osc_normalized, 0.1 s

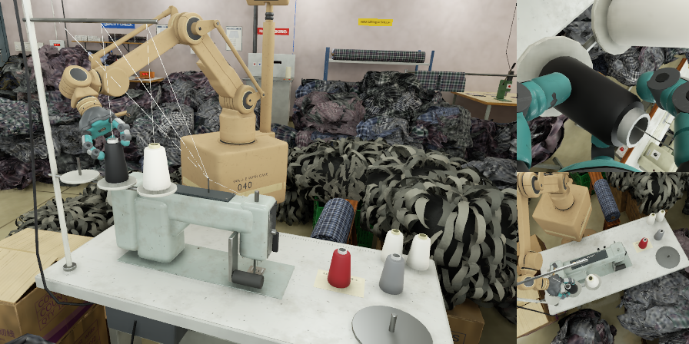R 311 -592 1183, 64 21 -74, 73 -46 50, 59, tips 0 -39 119, 35 20 119, -35 20 119. Camera 1302 -861 1458, -75 58 -33, 60 80 3

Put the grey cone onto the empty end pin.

[-0.068, 0.018, 0.022, -0.003, 0.007, -0.024, -0.20, 0.000, -0.024, 0.003, 0.022, 0.013, 0.000, -0.017, 0.012, 0.000]
